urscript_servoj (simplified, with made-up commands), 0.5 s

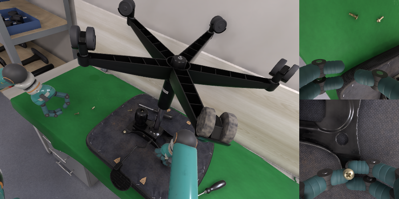R joints 86 86 -54 87 98 -79 104, 573 -393 75, 13 15 -98, 14 -98 -13, 0, tips 0 -7 129, 12 7 130, -12 3 129. L joints 73 53 -23 132 -113 98 58, 470 94 124, 36 -37 -86, 87 -20 45, 12, tips 0 15 129, 12 -14 130, -12 -14 131. Torso joints 352. Camera 204 -435 747, 65 30 -69, 54 -83 15
right: servoj([1.5050, 1.5085, -0.9434, 1.5160, 1.7120, -1.3830, 1.8187])
right: rq_move(255)
right: set_thumb([0.000, -0.007, 0.129])
right: set_index([0.012, 0.007, 0.130])
right: set_middle([-0.012, 0.003, 0.129])
left: servoj([1.2806, 0.9176, -0.4011, 2.3097, -1.9666, 1.7017, 1.0200])
left: rq_move(230)
left: set_thumb([0.000, 0.015, 0.129])
left: set_index([0.012, -0.014, 0.130])
left: set_middle([-0.012, -0.014, 0.131])
set_torso([0.352])

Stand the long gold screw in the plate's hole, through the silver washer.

right: servoj([1.4982, 1.5074, -0.9445, 1.5208, 1.7091, -1.3748, 1.8221])
right: set_thumb([0.000, -0.004, 0.128])
right: set_index([0.012, 0.001, 0.126])
right: set_middle([-0.012, 0.002, 0.129])
left: rq_move(231)
left: set_index([0.012, -0.013, 0.131])
